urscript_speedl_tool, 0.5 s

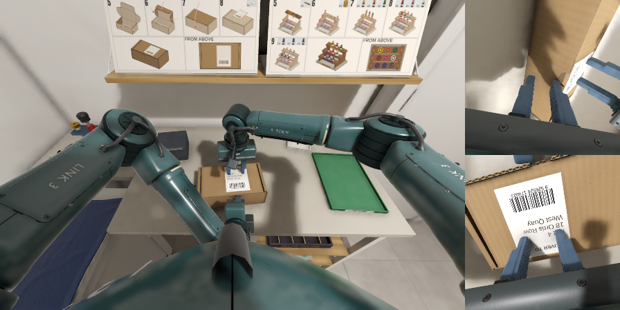R 11 458 372, 0 100 3, -100 0 -10, 36. L 17 489 261, 9 55 83, -5 -83 56, 22. Base. Head 0 46. Camera 541, 0 72 70, 100 0 0

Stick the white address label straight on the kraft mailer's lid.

speedl(in_tool([0.074, 0.000, 0.002, 0.00, 0.00, 0.00]), a=5) # right
rq_move(172) # right
speedl(in_tool([0.000, 0.000, 0.000, 0.00, 0.00, 0.00]), a=5) # left
rq_move(204) # left
set_base([0.000, 0.000, 0.000])
set_head([0.00, 0.00])
